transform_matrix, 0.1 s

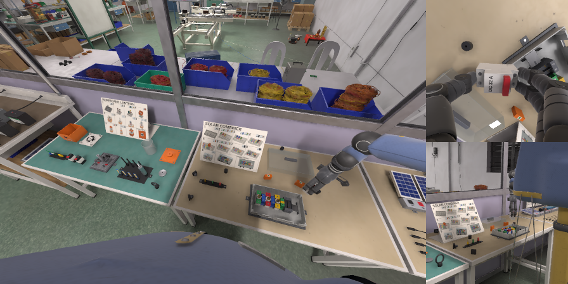R 586 -455 130, -4 4 -100, -76 65 6, 69, tips 0 -46 176, 15 46 178, -15 46 178. Base. Camera 131 9 908, 62 16 -77, 24 -97 -1
matrix: -0.653 -0.756 -0.039 0.586 -0.757 0.652 0.040 -0.455 -0.005 0.055 -0.998 0.130; gripper: 0.069; thumb: 0.000 -0.046 0.176; index: 0.015 0.046 0.178; middle: -0.015 0.046 0.178
base: 0.000 0.000 0.000

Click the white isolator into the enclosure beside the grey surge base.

matrix: -0.379 -0.923 -0.061 0.553 -0.925 0.378 0.031 -0.433 -0.005 0.069 -0.998 0.130; gripper: 0.055; thumb: 0.000 -0.011 0.166; index: 0.015 0.017 0.172; middle: -0.015 0.016 0.172
